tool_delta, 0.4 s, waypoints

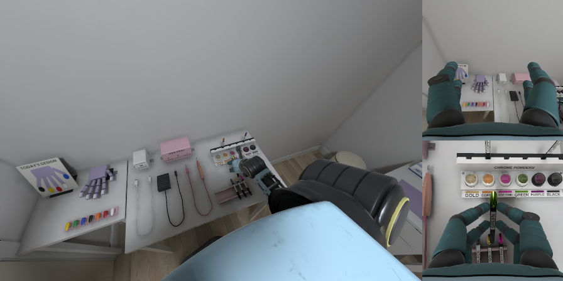R 129 651 386, -15 82 55, 95 -4 31, 8, tips 19 -11 131, 19 14 131, -19 12 131, -19 -12 131. L -474 205 77, -21 37 91, 95 -14 28, 112, tips 19 66 131, 19 -66 131, -19 -66 131, -19 66 131. Base. Head -33 50. Camera 1536, 0 76 64, 100 0 0

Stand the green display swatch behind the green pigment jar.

R589563513501565502497t500501500i500498499m500499500r500501500 L500500500500500500500 B500500500
